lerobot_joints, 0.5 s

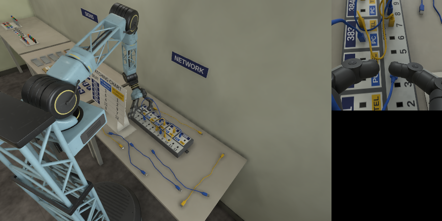R joints 1 69 12 99 -58 62 -97, 593 -86 128, -32 -65 -69, -90 44 0, 12, tips 0 -23 159, 30 124 157, 0 13 160, -30 124 157. Torso joints 772. Base. Camera -250 -558 1050, 68 26 -69, 41 -91 6
{"j1.pos": 1.1, "j2.pos": 69.0, "j3.pos": 12.0, "j4.pos": 98.6, "j5.pos": -58.2, "j6.pos": 62.2, "j7.pos": -96.6, "grip.pos": 8, "thumb_x.pos": 0.0, "thumb_y.pos": -22.7, "thumb_z.pos": 158.5, "index_x.pos": 30.3, "index_y.pos": 124.5, "index_z.pos": 157.2, "middle_x.pos": 0.0, "middle_y.pos": 12.8, "middle_z.pos": 160.3, "ring_x.pos": -30.3, "ring_y.pos": 124.4, "ring_z.pos": 157.3, "t1.pos": 772.0, "forward.pos": 0.0, "left.pos": 0.0, "turn_left.pos": 0.0}

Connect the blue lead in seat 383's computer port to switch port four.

{"j1.pos": 7.6, "j2.pos": 62.4, "j3.pos": 15.8, "j4.pos": 102.5, "j5.pos": -57.2, "j6.pos": 53.9, "j7.pos": -99.8, "grip.pos": 0, "thumb_x.pos": 0.0, "thumb_y.pos": -13.9, "thumb_z.pos": 157.9, "index_x.pos": 30.3, "index_y.pos": 124.8, "index_z.pos": 156.9, "middle_x.pos": 0.0, "middle_y.pos": 3.5, "middle_z.pos": 160.3, "ring_x.pos": -30.3, "ring_y.pos": 124.9, "ring_z.pos": 157.2, "t1.pos": 772.0, "forward.pos": 0.0, "left.pos": 0.0, "turn_left.pos": 0.0}
